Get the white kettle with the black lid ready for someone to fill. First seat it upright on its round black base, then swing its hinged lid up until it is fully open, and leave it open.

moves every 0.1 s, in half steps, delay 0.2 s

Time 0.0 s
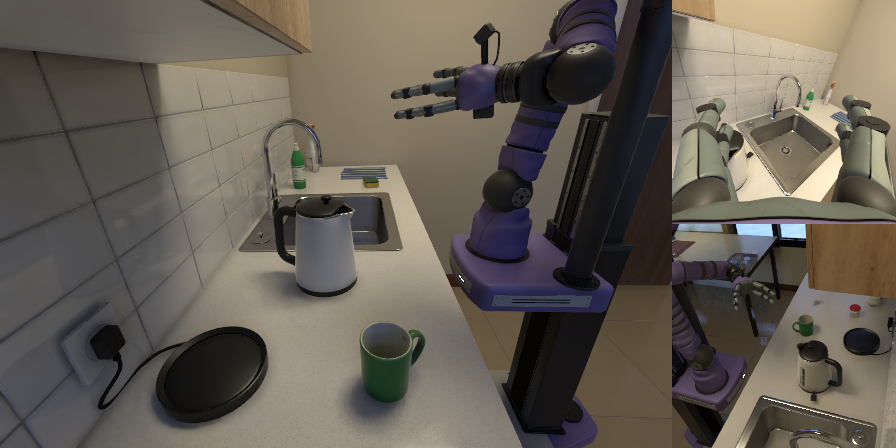C524 R542505414432507573570478568126t518426647i518574647m482574647r482426647e627477436

hold
R493504499499496499500
R483510497497488497500
R470516495494480497500
R459520493493472496500
R449524491492468494500
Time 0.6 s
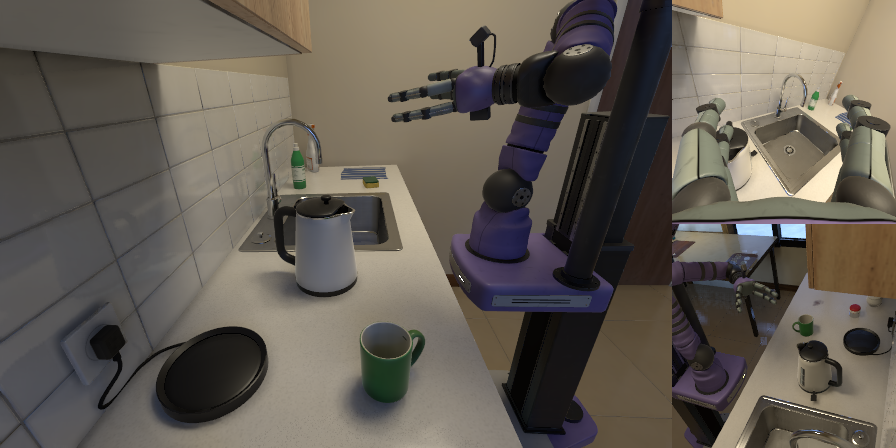C524 R538507413426510566564479574126t518426647i518574647m482574647r482426647e629477437

R449526491490466493500
R449528491490464493500
R446528491489464494500
R445526492490464496500
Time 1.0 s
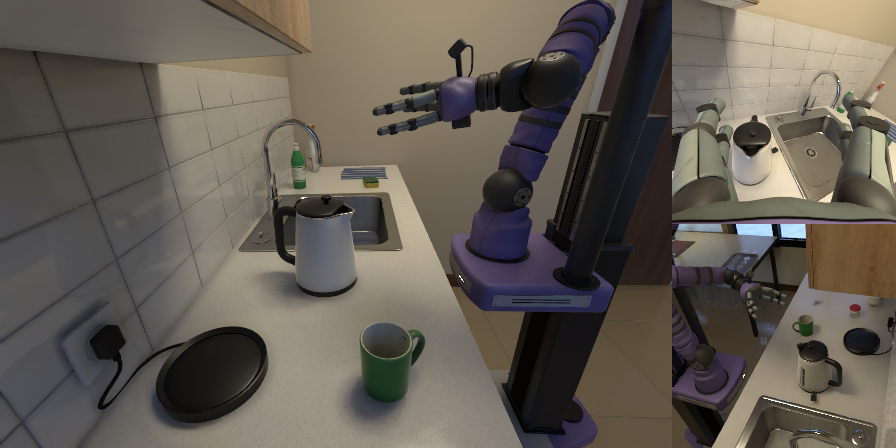C524 R526513410412517545542482589126t518426647i518574647m482574647r482426647e635479441

R445528490492464494500
R446528491490464493500
R445528492490464493500
R445526492490464496500
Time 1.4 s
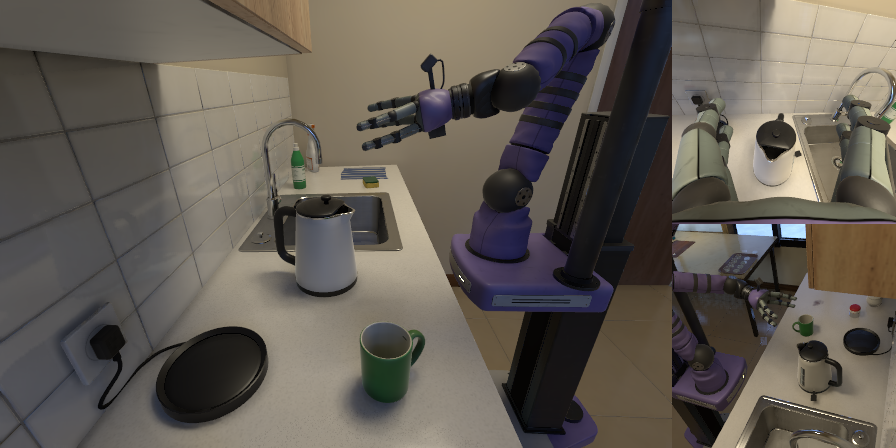C524 R514520408405524519516488598126t518426647i518574647m482574647r482426647e636479444

R445528492490464496500
R446530494492466491500
R448532495492468489500
R455538502493474482500
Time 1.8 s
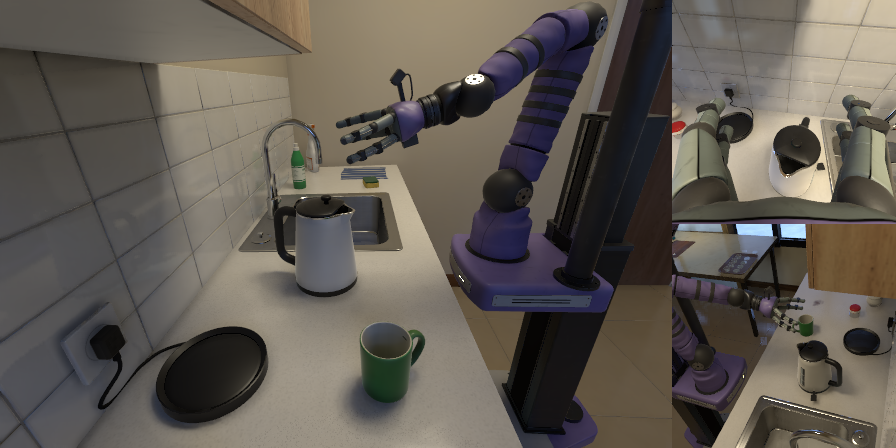C524 R501526405405529491489495599126t518426647i518574647m482574647r482426647e630478445

R469544514499482473500
R484534518503490475500
R496522516503496480500
R500516511503500486500
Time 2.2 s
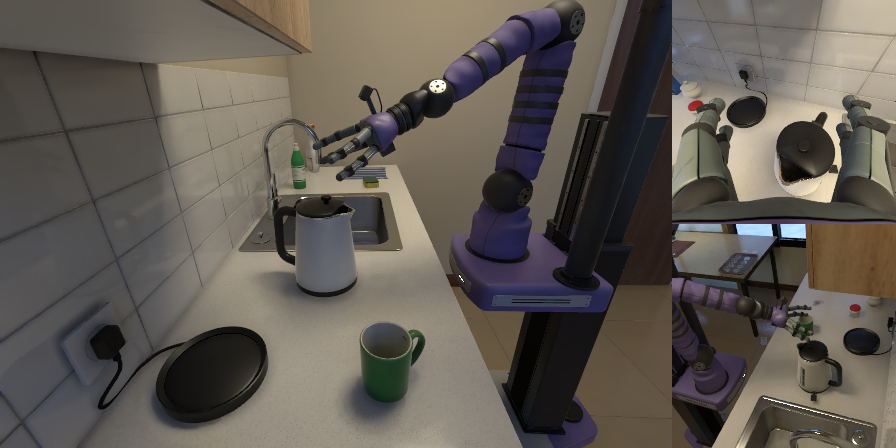C524 R494535407413544477474500597126t518426647i518574647m482574647r482426647e622476445

R500514511503502486500e503500455
R500516511504502484500
R501522516506502480500
R503530523507502473500
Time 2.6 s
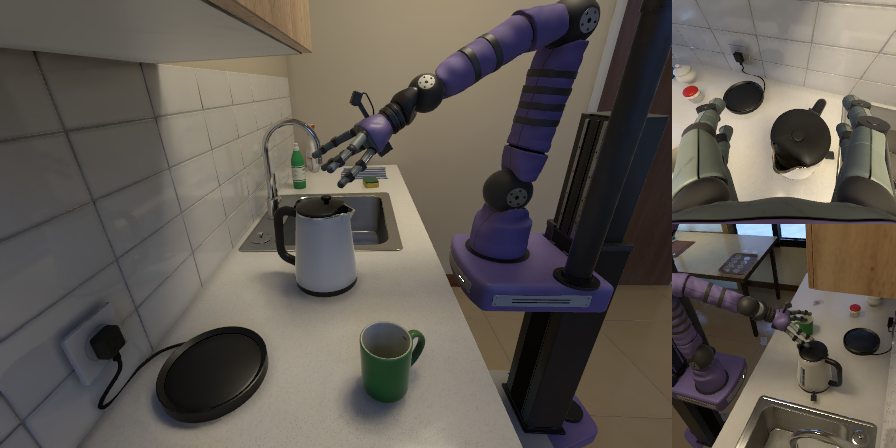C524 R495539410419555479475501597126t518426647i518574647m482574647r482426647e622476435

R503534528507504468500
R503532528507506468500e466500474
R503526523506504475500e470500481
R501518516506502483500e476500493
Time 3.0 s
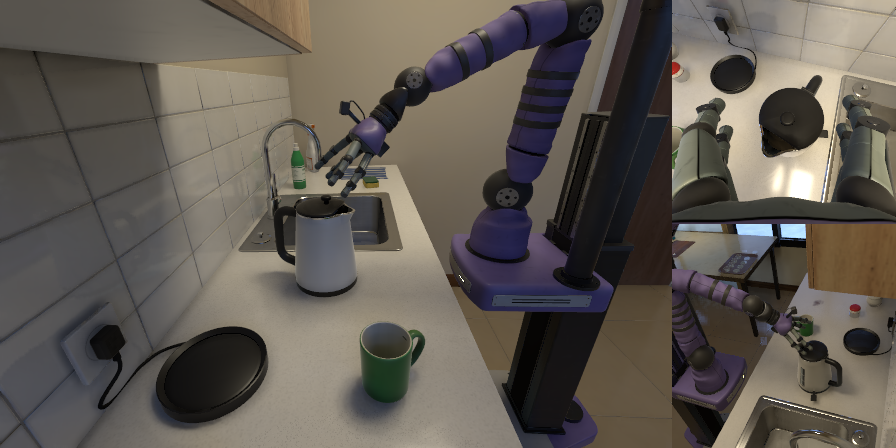C524 R496547415433573484478501598126t518426647i518574647m482574647r482426647e617476429

R501510510504502490500e486500497
Re493500499
hold
hold
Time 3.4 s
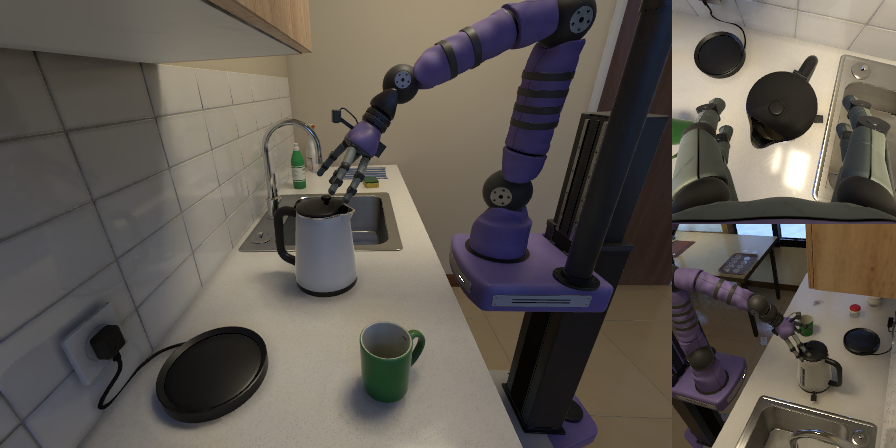C524 R496550417440579487479500598126t518426647i518574647m482574647r482426647e613476427

R497502500
R492518497e484500504
R486536497e472498508
R480548494e460498517
R477554494e452498528
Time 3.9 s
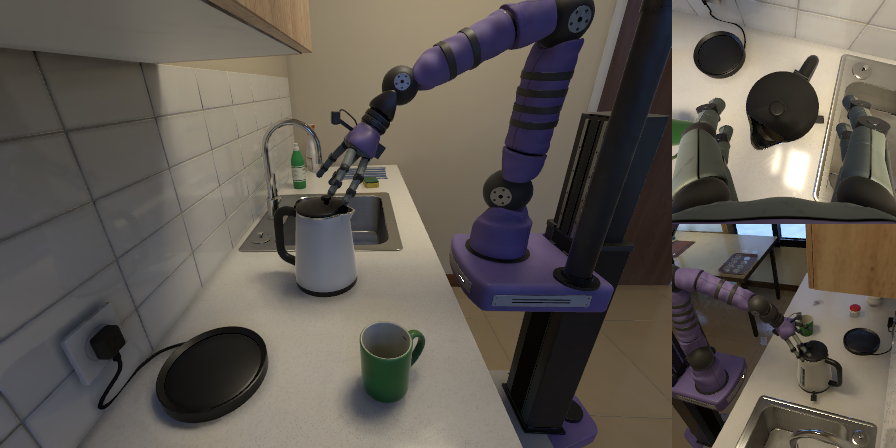C524 R495553417440579487479500598126t518426647i518574647m482574647r482426647e610476428

R480546494499500501500e459500526
R487528496e474500514
R493518496499498501500e483500503
R493516496e486500497
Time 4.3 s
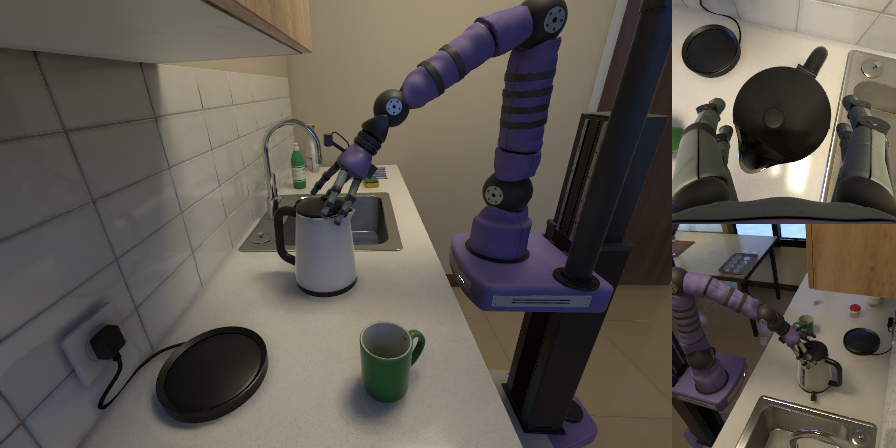C524 R490563416439578487479500598126t518426647i518574647m482574647r482426647e601476433

R492518497e486502491
R492520497e483504483
R493520499
R496512499
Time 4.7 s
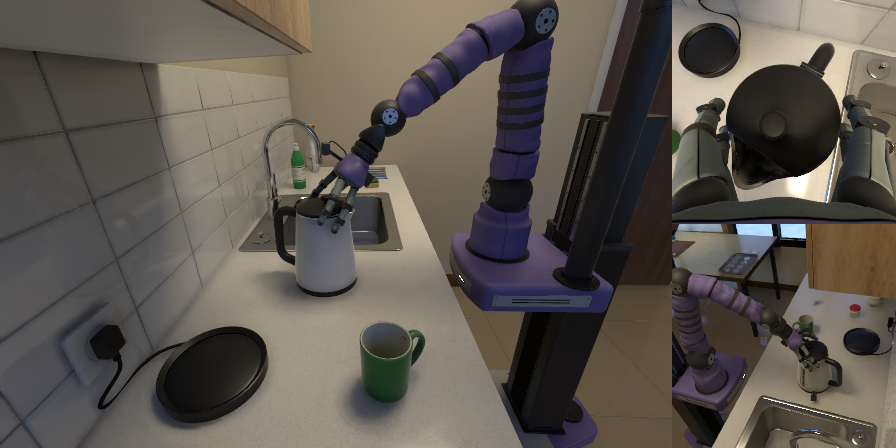C524 R489567415439578486479500598126t518426647i518574647m482574647r482426647e598476431

hold
hold
hold
hold
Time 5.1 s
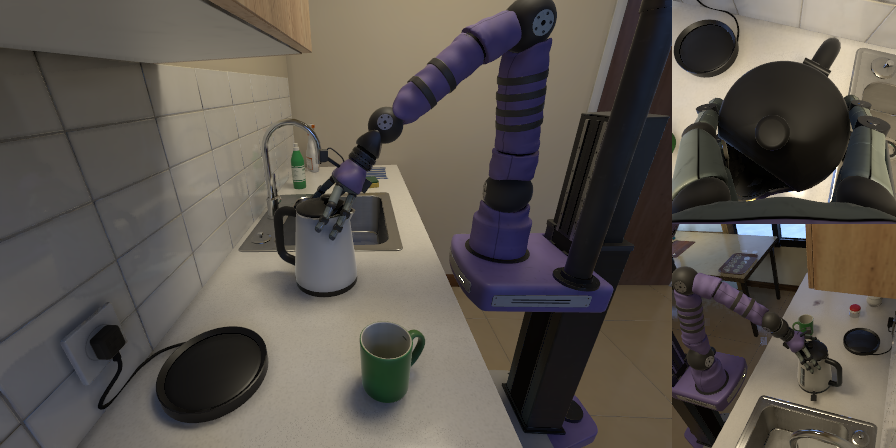C524 R488569415439578486478500598126t518426647i518574647m482574647r482426647e596476429

Rt500504500i500496500m500496500r500504500
Rt500510500i500490500m500490500r500510500
Rt500506501i500496501m500496501r500504501
Rt500511503i500483504m500483504r500517504
Rt500521504i500465505m500464505r500537505
Rt500533503i500447500m500447500r500554501
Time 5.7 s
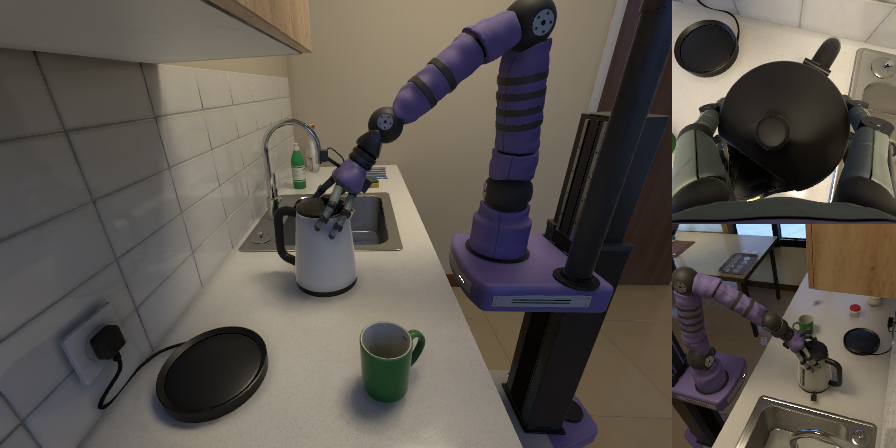C524 R488569415439578486478500598117t518434648i518567648m482567648r482431647e596476429

R500494500i500452500
R500476500t500531502r500553500
R497454497500502503500m500448499e521496502
R490436490e524498476
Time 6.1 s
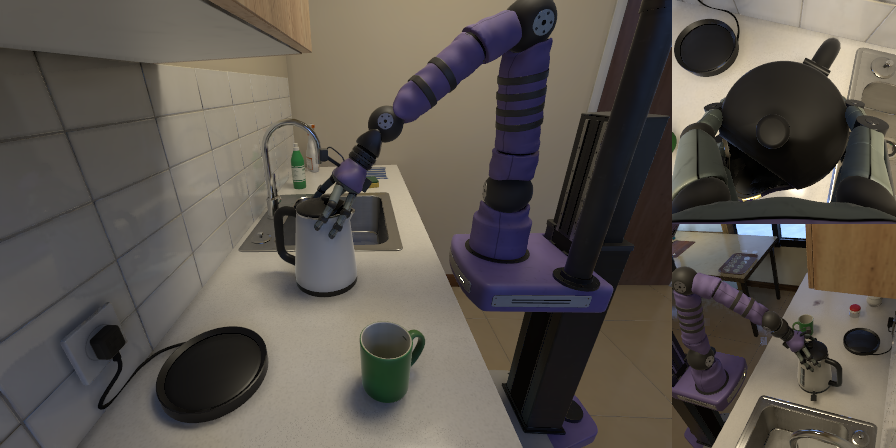C524 R488568415440579486478500598108t519437648i518561648m482566648r482434648e598476430

R483432474501504501500e517506446
R471450456501508501500e501518415
R464476443500508503500e484528398
R467492449500508503500e480530408
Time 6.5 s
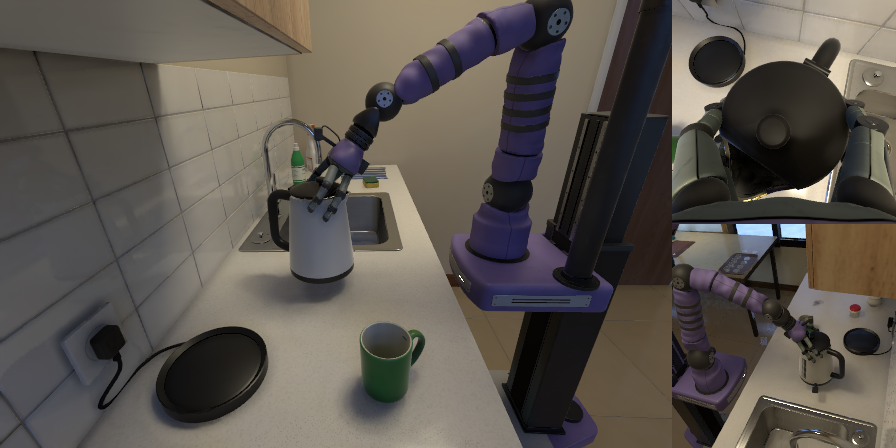C524 R484555409439578489482500598108t519437648i518561648m482566648r482434648e601478419

R476494464e485524436
R492494486500502503500e493514470
R500496497e499504493
Re501500501
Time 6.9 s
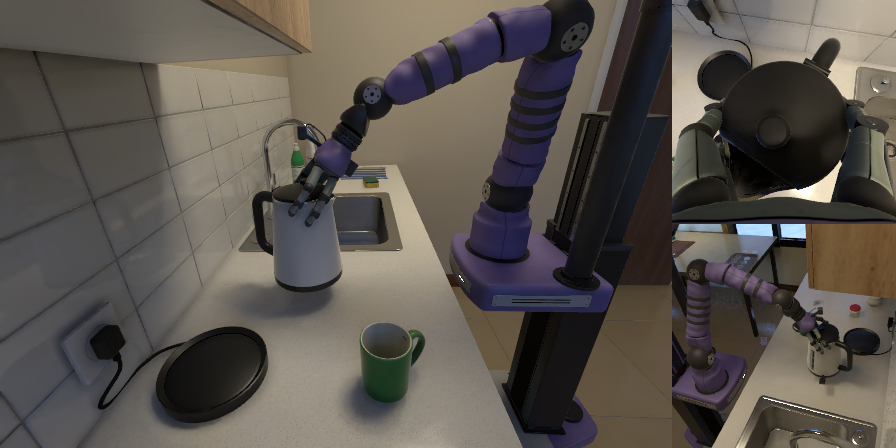C524 R478555401438578491486500599108t519437648i518561648m482565648r482434648e597483404

hold
hold
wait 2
R503494500501500501500
hold
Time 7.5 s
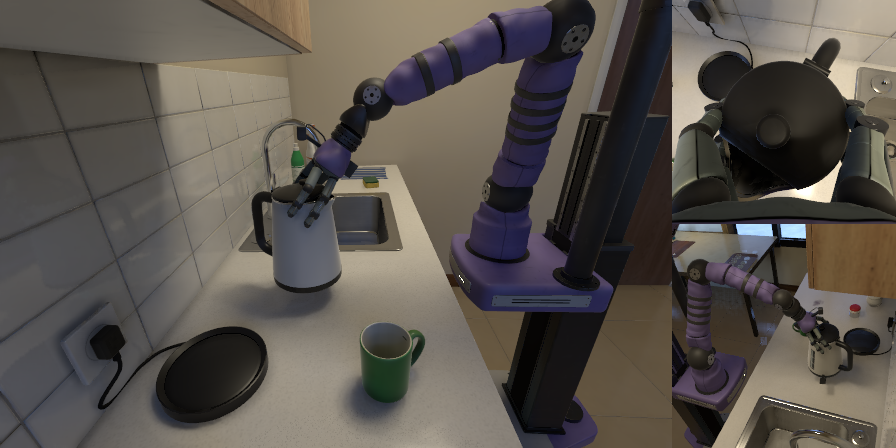C524 R478555401438578491486501599108t519437648i518561648m482566648r482434648e597483405

R501494501
hold
hold
R494494489501502501500
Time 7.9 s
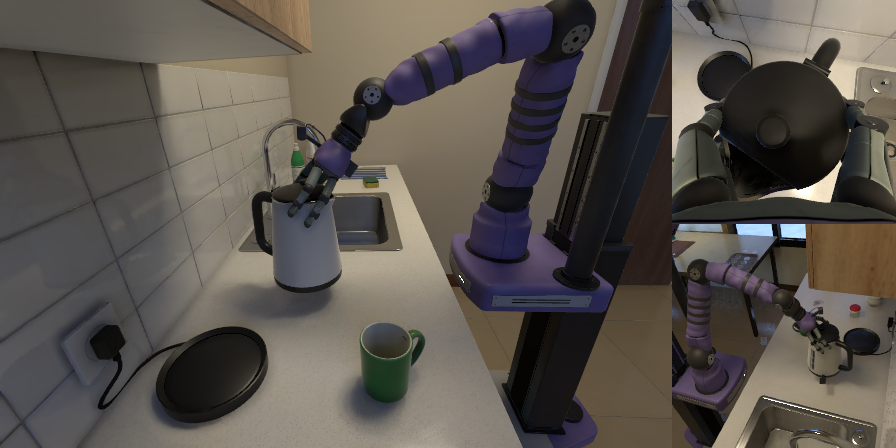C524 R478555401438578491486500599108t519437648i518561648m482566648r482434648e597483404

R485494473501504501500
R474494453500506503500
R464494440500510503500
R455496429500510503500
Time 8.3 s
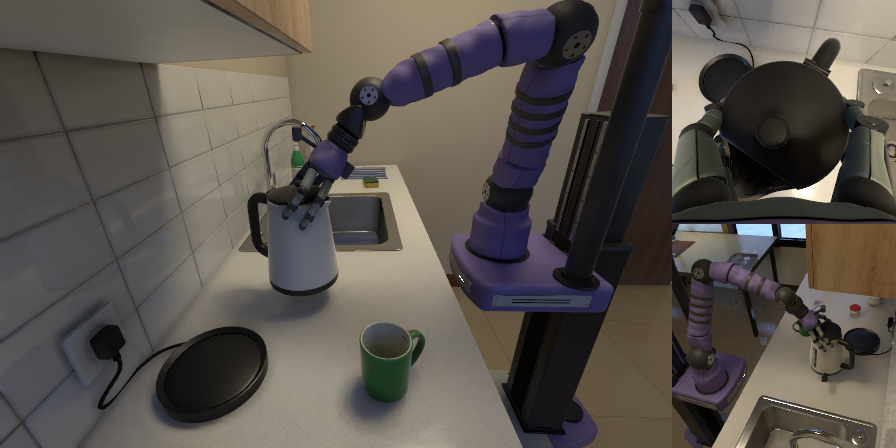C524 R475555395438578493489500599108t519437648i518561648m482566648r482434648e595487398

R451498422501510501500
R450496420501512501500e454564436
R448496419500512503500e451566444
R448496419500512503500e447568451
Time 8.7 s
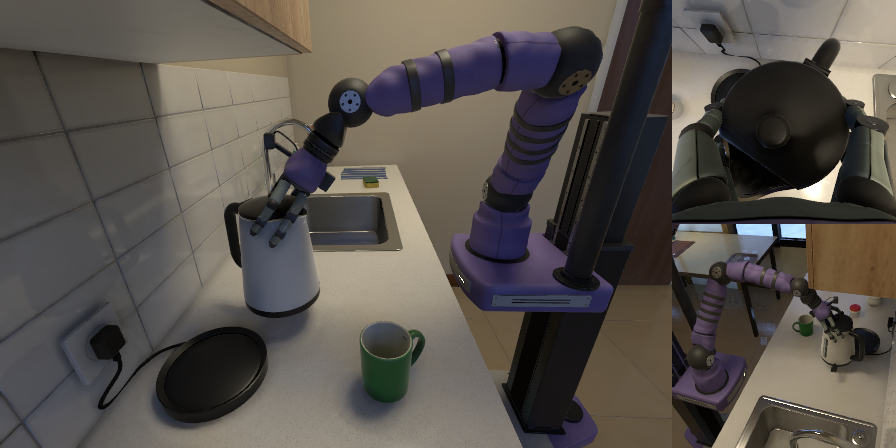C524 R464556379438578499498500600108t519437648i518561648m482566648r482434648e586500381

R448496419500512503500
R448498419500512503500
R447498417500510503500
R453500423500508503500
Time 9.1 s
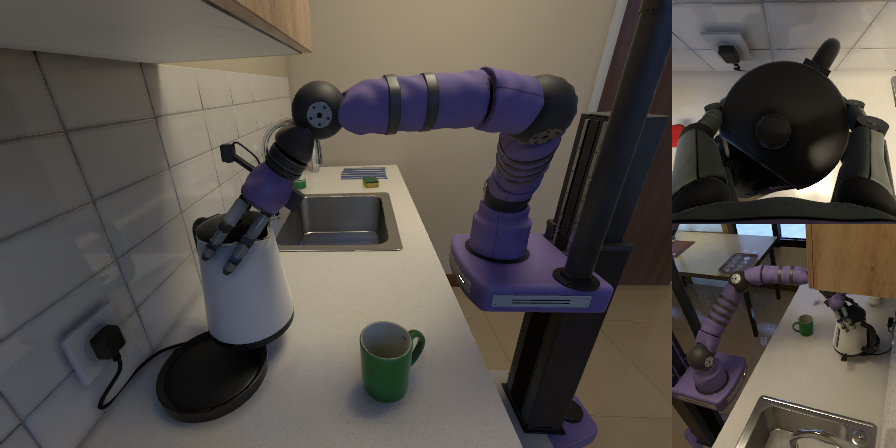C524 R452557361438578505508500600108t519437648i518561648m482566648r482434648e572517372

R460502433500508503500
R472512454500506503500
R486524477
R499522490
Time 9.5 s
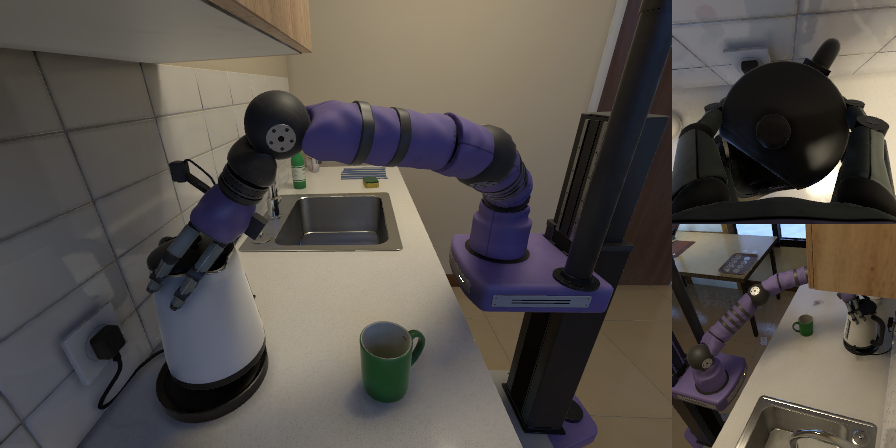C524 R442560347438578510516500599108t519437648i518561648m482565648r482434648e554531375

R504514493
R504508499
hold
R501498501
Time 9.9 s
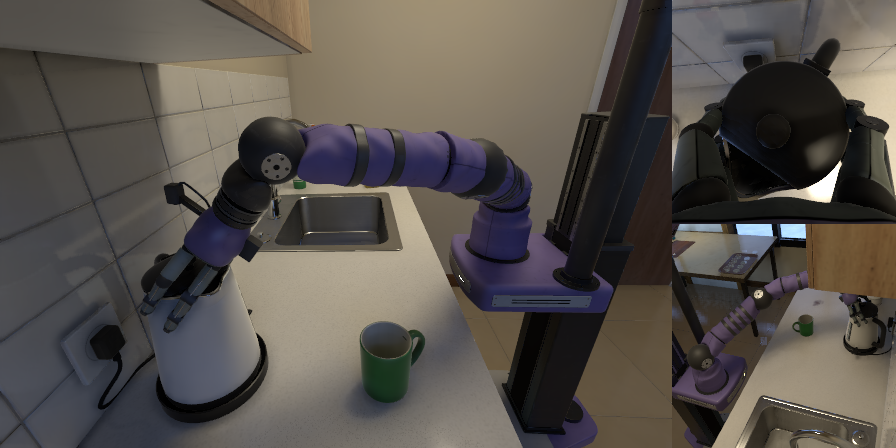C524 R442565346438578509515500599108t519437648i518561648m482566648r482433648e555534373

hold
Rt499525503i501460502m501454501r501546502
Rt500490498i500505500m500508498r500492498
Rt500489497i500511498m500513496r500487496
Rt500488496i500514496m500517493r500483493
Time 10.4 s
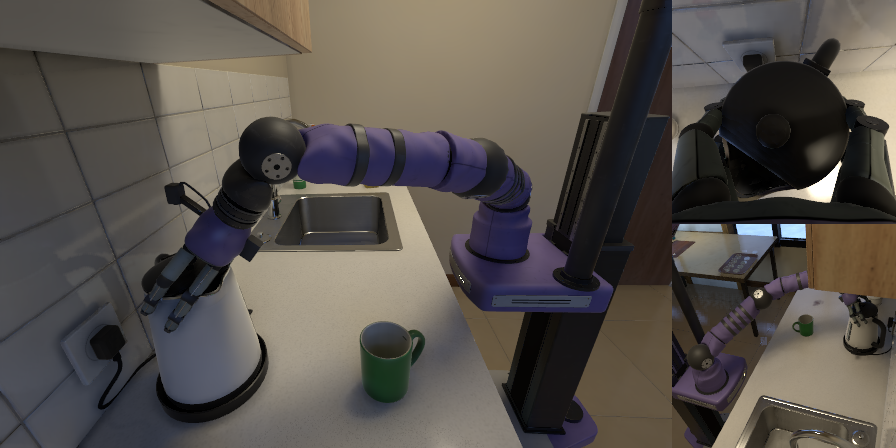C524 R442565346438578509515500599111t519435648i518562648m482566648r482432648e555534373

Rt500490496i500516494m500515494r500484492
R499504499500500500500m500509496r500490495
Rt500495498m500505498r500495498
R500502500t500494498i500505498m500504498r500497499
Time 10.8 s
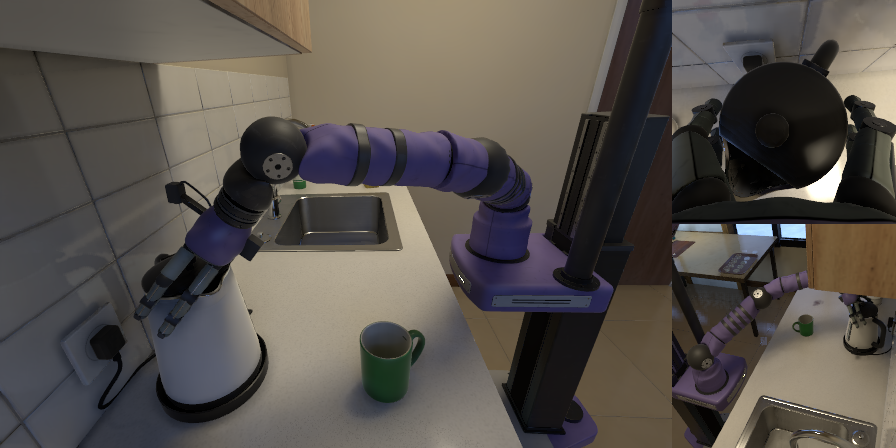C524 R441565346437577509515500599126t519421643i518579643m482583642r482415641e555534373

Rt500493497i500504498r500499500
Ri500504498
Ri500504498
Ri500503499
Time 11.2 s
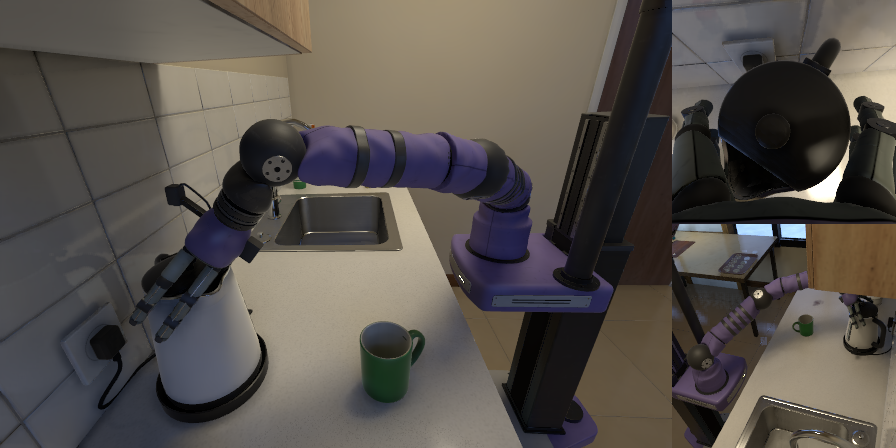C524 R441566346438578509515500599126t519413640i518585641m482587640r482412640e555534373

hold
Rt500504502i500494503m500494503r500507503
R506486500t500520507i500480507m500481506r500520507
R513468499501500504500t500525507i500476506m500476506r500525506
R517454497500500508500i500480504m500480504e530472490
R518450496501500510500i500486501m500485501r500514501e531470492
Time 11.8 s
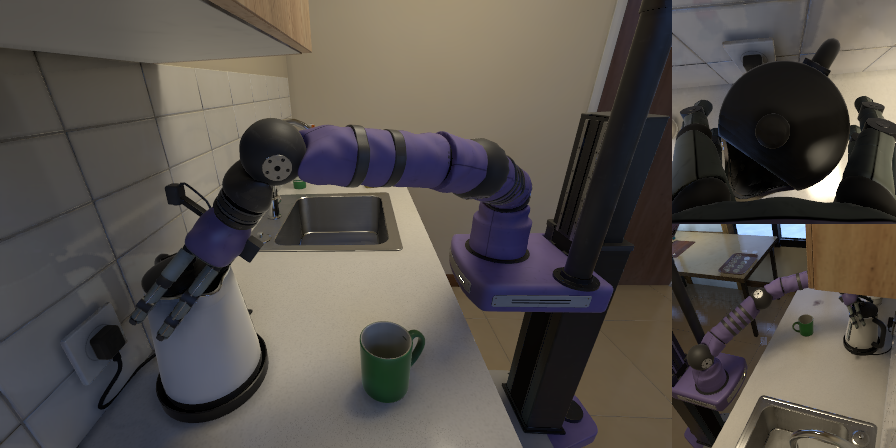C524 R442563346437577510515500599126t519424644i518576645m482576645r482424645e557532372

R518446499501498510500t500504500i500487500m500496500r500512500
R517448497501492510500i500488500m500502500r500512500
R513456496500484508500t500503499i500488500r500498500
R503472497499474507500t500505500i500488500
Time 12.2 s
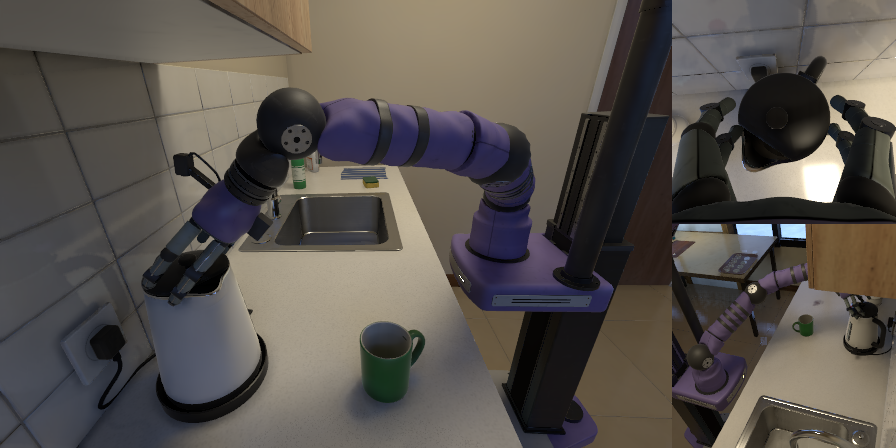C524 R446552345432572509513500599101t519439647i518556647m482561646r482444647e564526371

R496486499500468506500t500508500i500495500
R493492499500468506500t500510500i500495500
R490492498500468506500t500510500
R492492500500468506500t500508500
